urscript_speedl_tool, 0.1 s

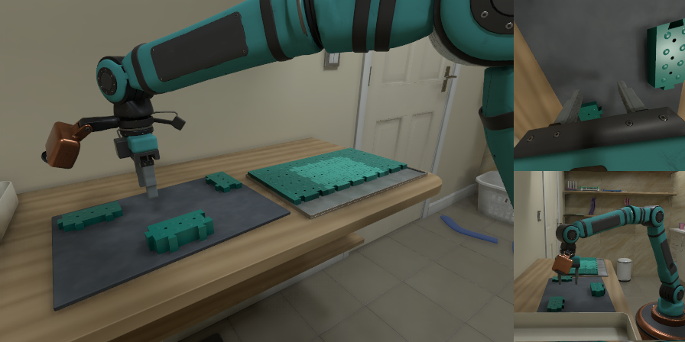R -246 244 553, 0 100 0, 56 0 -83, 65. Camera 316, -1 36 93, 100 2 0

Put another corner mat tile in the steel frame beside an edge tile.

speedl(in_tool([-0.241, -0.107, 0.010, 0.00, 0.00, 0.00]), a=5)
rq_move(105)
